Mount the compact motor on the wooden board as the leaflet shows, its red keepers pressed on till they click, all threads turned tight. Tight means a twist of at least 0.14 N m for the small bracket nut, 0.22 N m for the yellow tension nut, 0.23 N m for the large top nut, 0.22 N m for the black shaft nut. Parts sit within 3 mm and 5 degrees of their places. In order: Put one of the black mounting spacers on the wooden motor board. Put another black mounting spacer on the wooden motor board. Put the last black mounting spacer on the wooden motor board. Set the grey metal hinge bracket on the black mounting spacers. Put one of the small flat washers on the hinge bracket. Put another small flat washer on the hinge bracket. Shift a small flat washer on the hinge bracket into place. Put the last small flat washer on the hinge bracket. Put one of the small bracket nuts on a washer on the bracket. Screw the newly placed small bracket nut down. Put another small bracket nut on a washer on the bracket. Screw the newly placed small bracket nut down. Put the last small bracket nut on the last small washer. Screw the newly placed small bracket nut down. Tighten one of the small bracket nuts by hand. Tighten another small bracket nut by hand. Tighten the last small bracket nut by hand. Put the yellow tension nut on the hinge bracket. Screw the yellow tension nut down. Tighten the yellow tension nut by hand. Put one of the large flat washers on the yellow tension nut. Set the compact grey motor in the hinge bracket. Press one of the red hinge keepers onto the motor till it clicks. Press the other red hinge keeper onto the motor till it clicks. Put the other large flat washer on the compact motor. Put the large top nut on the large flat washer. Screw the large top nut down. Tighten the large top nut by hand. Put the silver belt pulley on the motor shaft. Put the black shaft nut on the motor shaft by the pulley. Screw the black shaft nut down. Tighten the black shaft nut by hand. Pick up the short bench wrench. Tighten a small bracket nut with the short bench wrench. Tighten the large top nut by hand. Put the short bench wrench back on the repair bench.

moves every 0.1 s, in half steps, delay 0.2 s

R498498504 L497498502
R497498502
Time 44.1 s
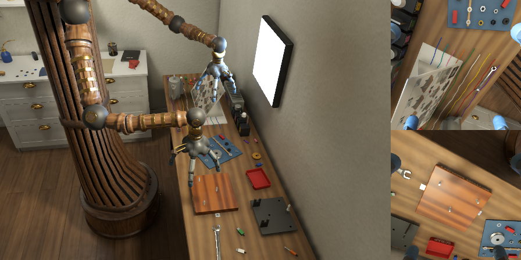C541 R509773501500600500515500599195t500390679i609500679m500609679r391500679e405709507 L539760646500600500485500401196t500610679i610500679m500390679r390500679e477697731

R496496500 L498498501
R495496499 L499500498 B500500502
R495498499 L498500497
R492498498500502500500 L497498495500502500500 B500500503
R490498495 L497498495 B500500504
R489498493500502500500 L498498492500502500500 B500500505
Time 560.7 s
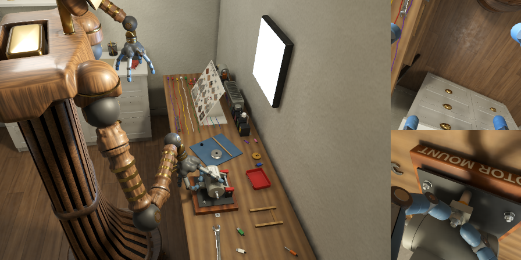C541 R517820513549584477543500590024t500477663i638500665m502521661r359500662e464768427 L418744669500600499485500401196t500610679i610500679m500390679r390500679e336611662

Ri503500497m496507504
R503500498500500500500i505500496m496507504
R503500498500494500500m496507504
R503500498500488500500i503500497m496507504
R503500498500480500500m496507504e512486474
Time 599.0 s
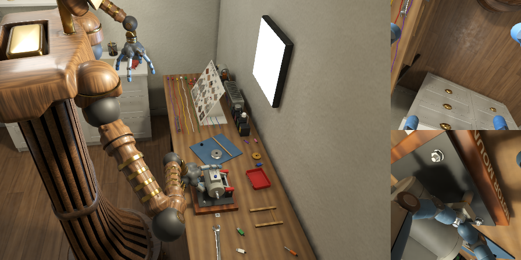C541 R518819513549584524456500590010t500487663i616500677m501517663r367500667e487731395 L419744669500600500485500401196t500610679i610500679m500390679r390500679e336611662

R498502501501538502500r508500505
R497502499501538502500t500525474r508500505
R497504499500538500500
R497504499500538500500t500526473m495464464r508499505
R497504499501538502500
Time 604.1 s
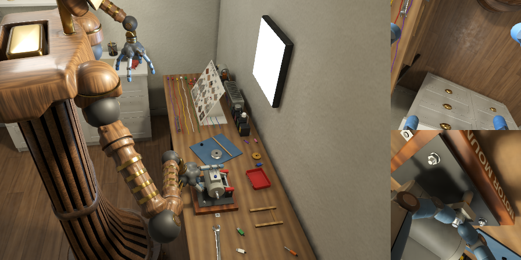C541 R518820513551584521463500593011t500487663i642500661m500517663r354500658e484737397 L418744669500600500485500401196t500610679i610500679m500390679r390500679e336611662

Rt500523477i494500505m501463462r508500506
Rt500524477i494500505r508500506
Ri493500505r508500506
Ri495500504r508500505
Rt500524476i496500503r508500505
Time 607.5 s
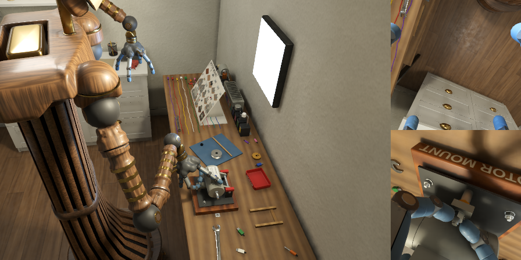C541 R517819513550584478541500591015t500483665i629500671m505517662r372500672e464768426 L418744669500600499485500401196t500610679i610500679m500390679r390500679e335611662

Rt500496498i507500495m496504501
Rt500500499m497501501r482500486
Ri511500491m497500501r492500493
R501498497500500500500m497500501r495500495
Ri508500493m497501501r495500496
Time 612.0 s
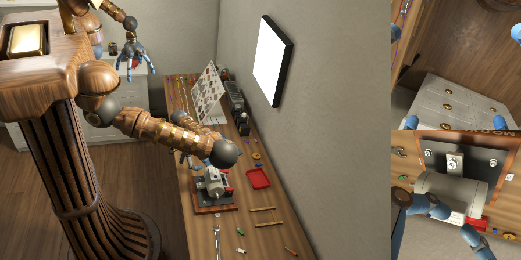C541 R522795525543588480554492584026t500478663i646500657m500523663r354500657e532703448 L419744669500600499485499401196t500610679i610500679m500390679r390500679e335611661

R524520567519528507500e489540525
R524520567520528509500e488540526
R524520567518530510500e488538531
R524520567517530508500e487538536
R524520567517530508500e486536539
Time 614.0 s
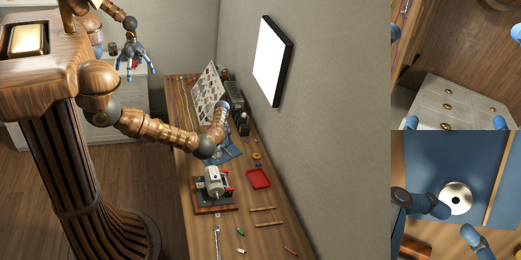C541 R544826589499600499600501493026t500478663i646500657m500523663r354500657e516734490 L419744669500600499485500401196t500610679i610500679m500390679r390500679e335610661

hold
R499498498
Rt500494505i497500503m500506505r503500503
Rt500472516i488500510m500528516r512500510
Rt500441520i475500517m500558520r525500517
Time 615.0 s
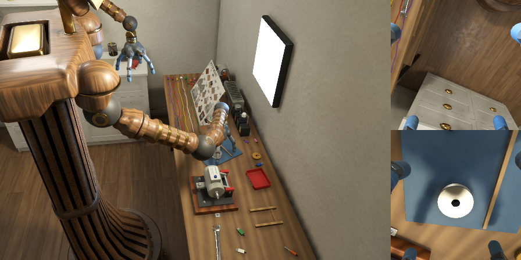C541 R544826589500600500600500494192t500394680i612500679m500606681r388500678e516734490 L418744669500600499485499401196t500610679i610500679m500390679r390500679e335611661

Ri499500500r501500500
Rt500503500i498500500m500499500r502500500
Rt500511500i493500500m500493500r507500500
Rt500512500i488500500m500488500r512500500
Rt500509500i489500500m500489500r511500500
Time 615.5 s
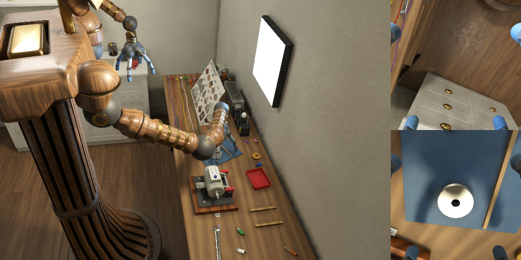C541 R544826589500600500600500494192t500395679i607500679m500607679r393500679e516734490 L418744669500600499485499401196t500610679i610500679m500390679r390500679e335611661

Rt500506500i490500500m500489500r511500500
Rt500505500i490500500m500489500r511500500
Rt500504500i490500500m500489500r511500500
Rt500506500i490500500m500489500r511500500
Rt500507500i490500500m500489500r511500500
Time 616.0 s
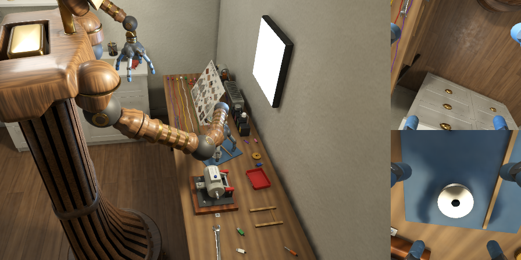C541 R544826589500600500600500494163t500407679i591500679m500590679r410500679e516734490 L418744669500600499485499401196t500610679i610500679m500390679r390500679e335611661

Rt500508500i490500500m500489500r511500500
Rt500508500i489500500m500489500r511500500
Rt500508500i489500500m500488500r511500500
Rt500509500i489500500m500488500r512500500
Rt500509500i488500500m500488500r512500500
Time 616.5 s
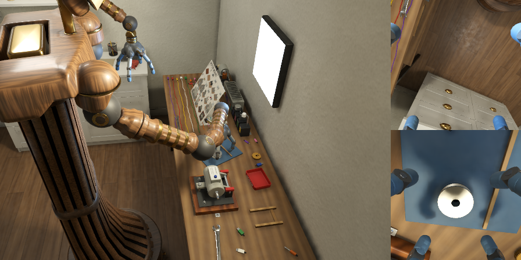C541 R544826589500600500600500494132t500420679i573500679m500571679r428500679e516734490 L418744669500600499485499401196t500610679i610500679m500390679r390500679e335611661

Rt500509500i488500500m500488500r512500500
Rt500510500i488500500m500488500r512500500
Rt500511500i487500500m500488500r512500500
Rt500512500i493500500m500494500r506500500
Rt500513500i494500500m500495500r505500500
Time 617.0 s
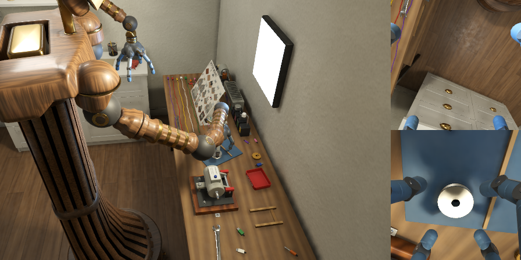C541 R544826589500600500600500494098t500435679i555500679m500553679r447500679e516734490 L418744669500600499485499401196t500610679i610500679m500390679r390500679e335611661

Rt500509499i498500499m500499499r502500499
Rt500504498i491500498m500492498r508500498
Rt500504500i498500500m500499500r501500500
Rt500503499i496500499m500497499r503500499
Rt500499501i502500501m500503501r498500501
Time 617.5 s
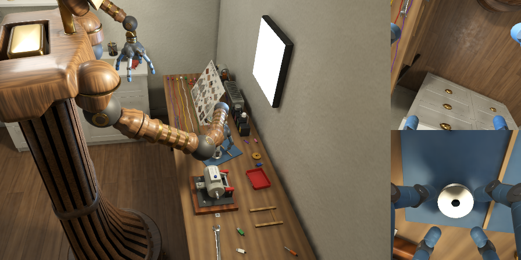C541 R544826589500600500600500494077t500448678i546500678m500546678r454500678e516734490 L418744669500600499485499401196t500610679i610500679m500390679r390500679e335611661

Rt500501500r498500500
R498506497t500502501r498500501
R498518497i501500500
R496524498t500501500
R496526498
R496524498
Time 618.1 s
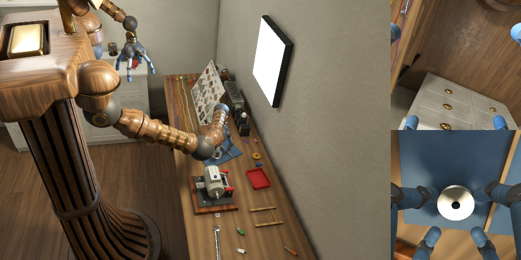C541 R544830589500600500600500494077t500452679i548500679m500548679r452500679e515735491 L418744669500600499485499401196t500610679i610500679m500390679r390500679e335611661

R498522497
R499518498
R499516498e498498513
R498510497
hold
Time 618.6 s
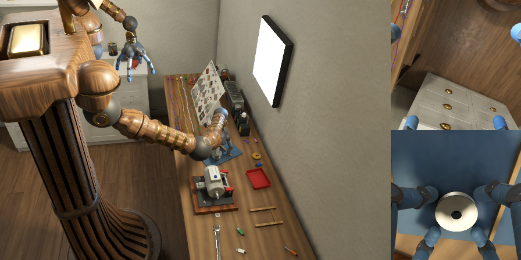C541 R544836589500600500600500494077t500452679i548500679m500548679r452500679e513737493 L418744669500600499485500401196t500610679i610500679m500390679r390500679e335611661

hold
Rt500501500i499500500m500499500r502500500
Rt500505500i495500500m500495500r505500500
Rr505500500
Rt500505500i495500500m500495500r505500500
Rt500505500i495500500m500495500r505500500
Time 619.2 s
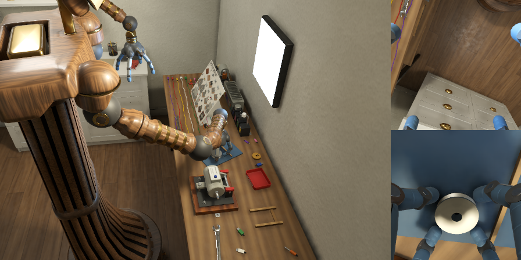C541 R544837588500600500600500494070t500456679i545500679m500545679r456500679e513737492 L418744669500600499485499401196t500610679i610500679m500390679r390500679e335611661

Rt500505500i495500500m500495500r505500500
Rt500505500i495500500m500495500r505500500
Rt500505500i495500500m500495500r505500500
Rt500500499i499500500m500499500r505500500
Rt500503498i495500498m500495498r505500498
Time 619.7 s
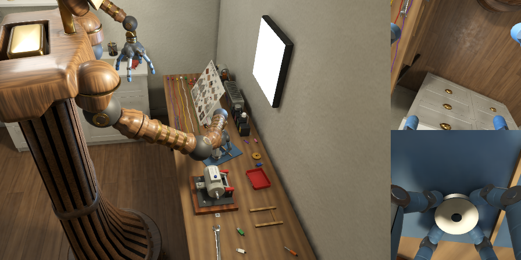C541 R544836589500600500600500494058t500462679i540500680m500539679r462500679e513737492 L418744669500600499485499401196t500610679i610500679m500390679r390500679e335611661

Rt500508496i488500495m500488495r511500495
R499500498t500513495i481500492m500482492r517500492
Rm500482493r517500493
hold
Rt500511496m500484494
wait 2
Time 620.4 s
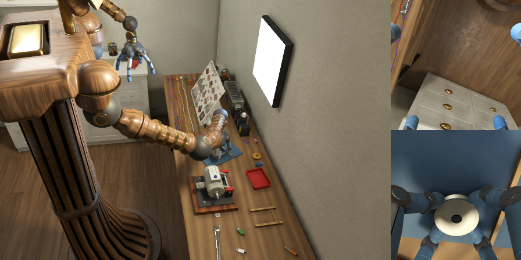C541 R544837589500600500600500494053t500464678i538500678m500537678r465500678e513737493 L418744669500600499485499401196t500610679i610500679m500390679r390500679e335611661

hold
hold
R499496498
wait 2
R498488497
R500480496
R501478495
R500478488503500501500
R504472472510502501500
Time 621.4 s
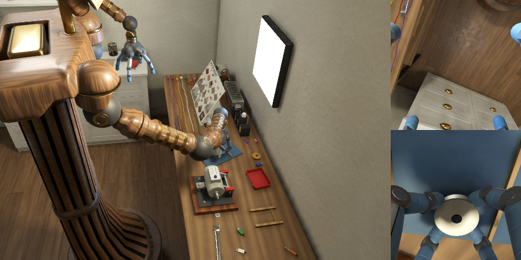C541 R544834588500600500600500494053t500464678i538500678m500537678r465500678e514736491 L418744669500600499485499401196t500610679i610500679m500390679r390500679e335611661

R509466453515506502500
R512458439519508505500e500516400
R511452430523508507500e494516389
R513448424526510508500e483520384
R515444421526510508500e473522386
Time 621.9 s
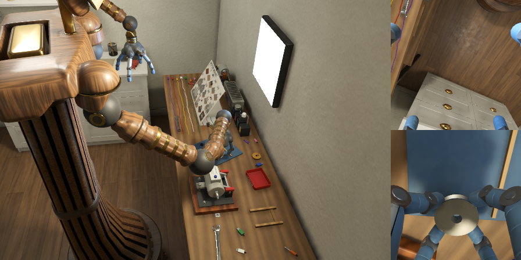C541 R546824576498599515599504489053t500464678i538500678m500537678r465500678e514740467 L419744669500600499485499401196t500610679i610500679m500390679r390500679e335610661

R516442418526510508500e463522389
R515440413529510508500e454520393
R515440409529508508500e445520398
R515442405527508509500e441518407
R514448403528508511500e439518418
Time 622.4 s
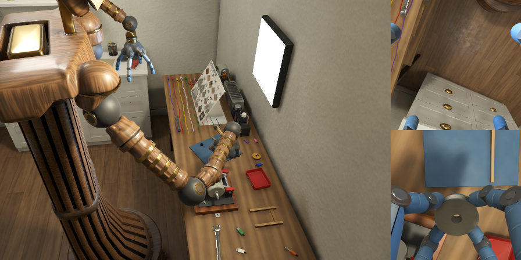C541 R551808554494591541597514482053t500464678i538500678m500537678r465500678e502747435 L418744669500600499485499401196t500610679i610500679m500390679r390500679e335611661

R513452401528508511500e435516427
R510456398526508512500e433516435
R509462396527508514500e432518445
R506468394529508513500e428520455
R500478392530508515500e426520463
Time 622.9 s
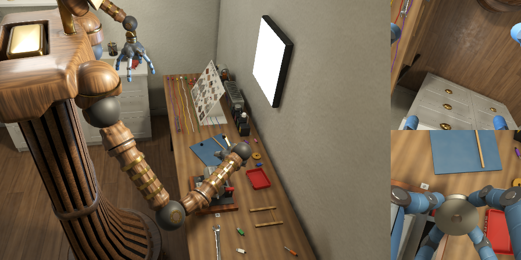C541 R554794528490577564594529479053t500464678i538500678m500537678r465500678e483752415 L418744669500600499485499401196t500610679i610500679m500390679r390500679e335611661

R493490392531508516500e426522475
R485504394534506517500e429526487
R479516400534506517500e435528497
R475528408532504518500e445526505
R474538418532504518500e458522512
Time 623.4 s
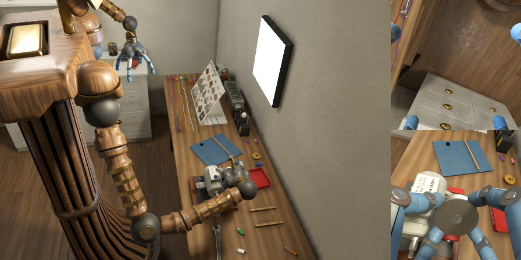C541 R551792501488552584587547484053t500464678i538500678m500537678r465500678e461760409 L418744669500600499485500401196t500610679i610500679m500390679r390500679e335611662

R473548428535504519500i483499494m501484494e473518517
R473556439533502520500
R472562454532502518500
R475564471530500519500
R478564487528500518500
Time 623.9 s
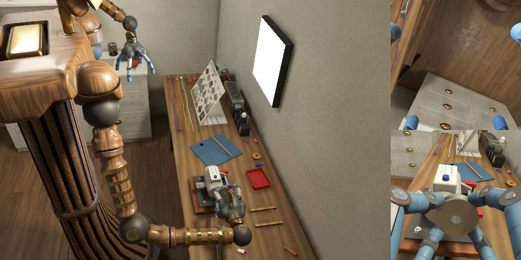C541 R545802484486524596579562496053t500464678i538500678m500537678r465500678e453765412 L418744669500600500485500401196t500610679i610500679m500390679r390500679e335611662

R483556499523500514500
R487542501515500510500
R491524501508498505500
R495510499504498502500
hold
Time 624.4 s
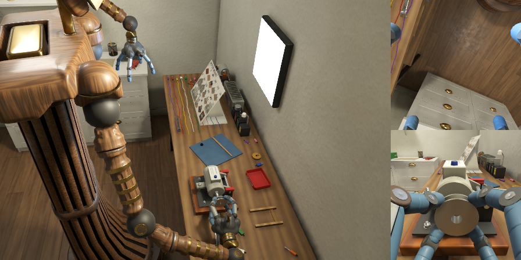C541 R541816481485500599570571511053t500464678i538500678m500537678r465500678e460767420 L419744669500600500485500401196t500610679i610500679m500390679r390500679e336611662

R497498499
hold
R498500504
R494500513499502498500m501483493r516498493
R494500520e488506503
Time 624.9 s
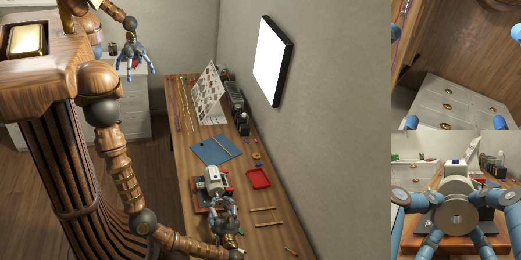C541 R540816481484500599570571511053t500464678i538500678m500537678r465500678e460767421 L419744669500600500485500401196t500610679i610500679m500390679r390500679e336611662

R494500520
R495500515
R495500515
R497498514
R497498511
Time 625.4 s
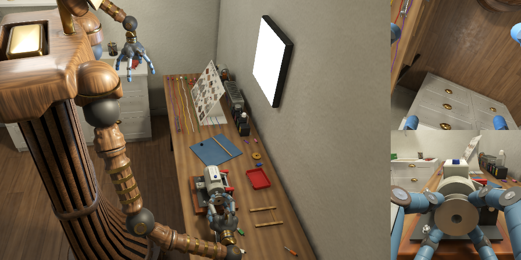C541 R539816486485500599570570510053t500464678i538500678m500537678r465500678e457768422 L418744669500600500485500401196t500610679i610500679m500390679r390500679e335611662

R496498509
R496498509
R497498507
hold
hold
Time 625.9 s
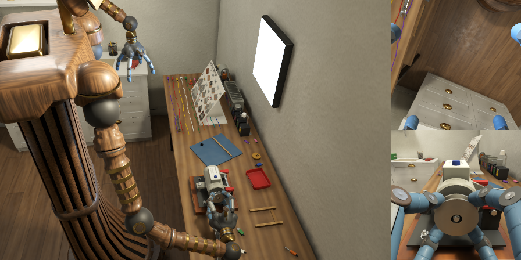C541 R539816489485500599570570510053t500464678i538500678m500537678r465500678e456769423 L419744669500600500485500401196t500610679i610500679m500390679r390500679e336611662

R498498504
R496498509
R496498512
R497498511i483499493r515499494
hold
R498498501
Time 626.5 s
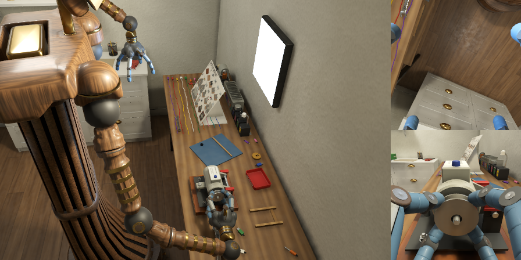C541 R538816492485500599570570510053t500464678i537500678m500537678r465500678e455770425 L419744669500600500485500401196t500610679i610500679m500390679r390500679e336611662

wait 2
Rt500506498i491500497m501492497r508500497
Rt500501500i499500500m500499500r501500500
Rt500499500i501500500m500501500r499500500
Rt500498500i501500500m500501500r499500500
Rt500498499i502500499m500501499r499500499
Rt500497500i503500500m500502500r498500500
Rt500494500i506500500m501506500r493500500
Rm501507500r491500500
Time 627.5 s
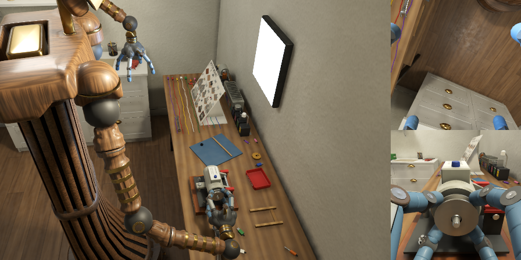C541 R538816492485500599570570510058t500461678i539500679m499539678r462500678e455770425 L419744669500600500485500401196t500610679i610500679m500390679r390500679e335611662

Rt500496500m500504500r494500500
Rr498500500
R499500491
R500500481
R503498475
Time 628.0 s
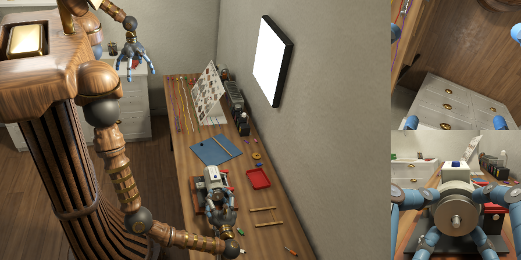C541 R538816492485500599570570510071t500455678i545500679m500545678r454500678e455770425 L419744669500600500485500401196t500610679i610500679m500390679r390500679e336611662

R504498472
R502500468
R503500466
R504498465e516486481
R504498467
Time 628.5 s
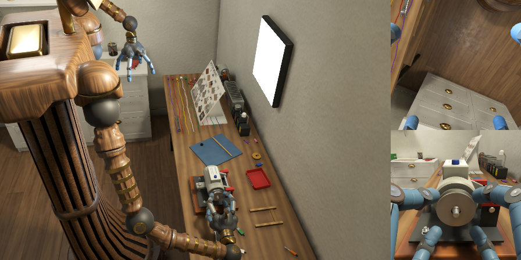C541 R539816485485500599570570510071t500455678i545500679m500545678r454500678e458768422 L419744669500600500485500401196t500610679i610500679m500390679r390500679e335611662

R502498476
R500498488
hold
hold
hold
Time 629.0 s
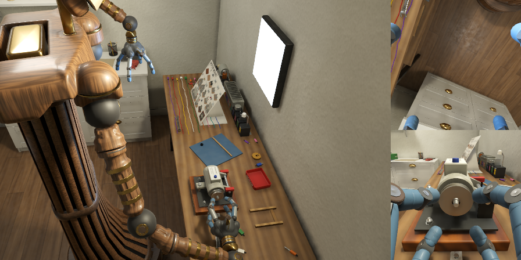C541 R540816479485500599570570510071t500455678i545500679m500545678r454500678e460766419 L419744669500600500485500401196t500610679i610500679m500390679r390500679e335611662

hold
hold
R497500499
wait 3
R499490498496500500500
R499478498490500499500
R499462498485500498500
R497452499477500497500
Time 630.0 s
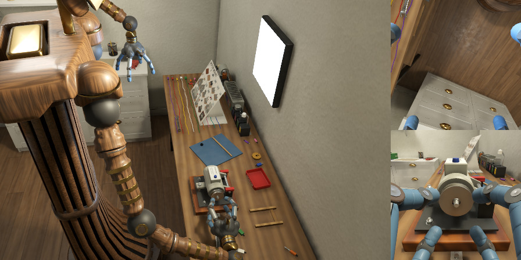C541 R540815479485503599570571509071t500455678i545500679m500545678r454500678e457767418 L419744669500600500485500401196t500610679i610500679m500390679r390500679e336611662

R497442499472500496500e460494468
R497436499471500494500e467486461
R499432498469500495500
R500432500469500495500
R498436501469500495500
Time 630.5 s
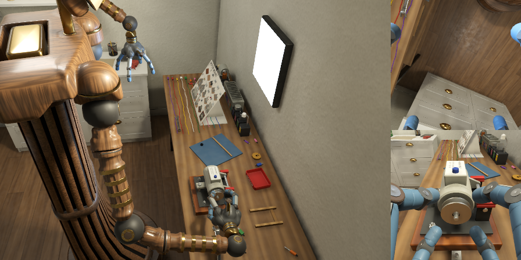C541 R540801479486527595573568491071t500455678i545500679m500545678r454500678e447765410 L418744669500600500485500401196t500610679i610500679m500390679r390500679e336611662

R497440502472500496500
R495446508475500497500
R497452514479500496500e515474470
R498466515486500497500e514480477
R497478511492500498500
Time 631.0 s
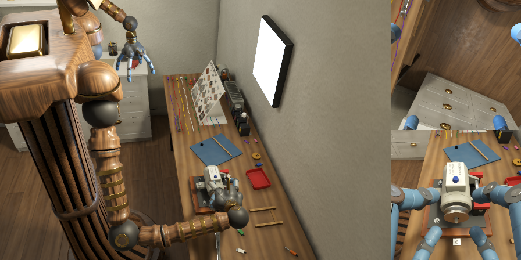C541 R540786481487554583575560473071t500455678i545500679m500545678r454500678e448758400 L419744669500600500485500401196t500610679i610500679m500390679r390500679e336611662

R496488505
R498496501500500500500
hold
hold
Rt500499501i501500501m500501501r499500501
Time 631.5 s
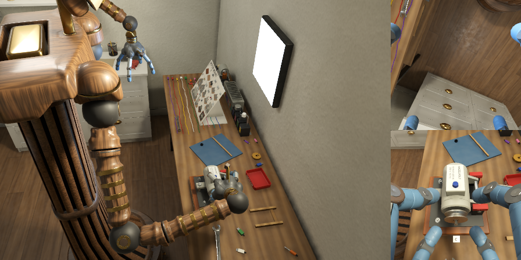C541 R540782483488559580576557469071t500455678i545500679m500545678r454500678e449756399 L419744669500600500485500401196t500610679i610500679m500390679r390500679e336611662

Rt500490503i514500503m500510503r485500504
Rt500471506i547500504m500530506r454500504
Rt500456503i579500491m500549502r422500490
Rt500451498i580500477m500551497r421500477
Rt500467495i552500476m500535494r448500476
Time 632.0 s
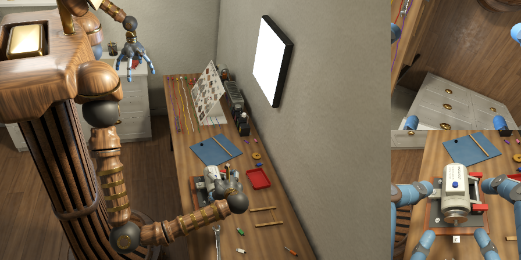C541 R540782483488559580576558469129t500425684i591500684m500574684r409500683e449756399 L419744669500600500485500401196t500610679i610500679m500390679r390500679e336611662

Rt500480495r478500486
Ri510500492r490500492
Rt500497499
Rt500501500
R497496499t500507500m500497500
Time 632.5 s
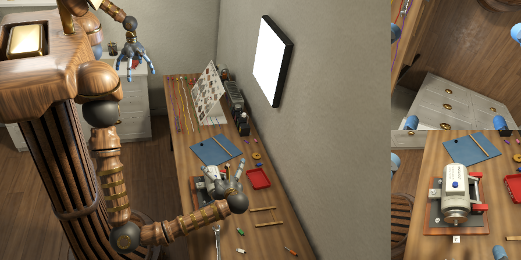C541 R540782483488559580576558469195t500389679i645500658m500609679r355500658e449756399 L419744669500600500485500401196t500610679i610500679m500390679r390500679e336611662

R497482499497498499500t500512500m500491500
R498466501493498497500t500512500m500488500
R496456516488498496500t500509500m500488500
R493460535484496493500t500506500m500488500
R489490563483496492500t500505500m500488500
